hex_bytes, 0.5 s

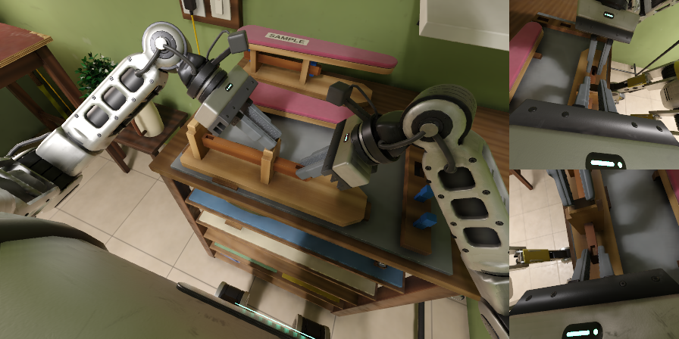R 95 345 249, -53 81 24, 40 -1 92, 16. L 29 294 278, 76 57 -33, -40 0 -92, 16. Base. Head 21 55. Camera 1231, 0 81 58, 100 0 0

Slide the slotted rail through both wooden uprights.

6D38057278087FC7F5C06800800800800800800DAE800800800800800
